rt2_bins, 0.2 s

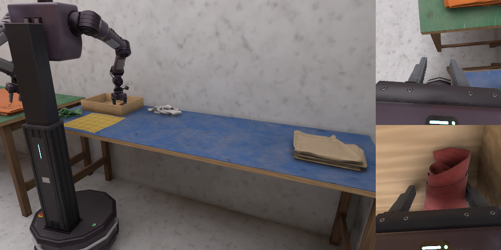R 512 -101 25, 0 0 -100, -20 -98 0, 90. L 130 422 156, 8 46 -88, 94 -32 -8, 43. Base. Camera -1150 -1039 576, 91 23 -35, 24 -97 0

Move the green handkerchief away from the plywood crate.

0 128 128 138 128 128 128 47 128 128 128 128 128 128 155 128 128 128
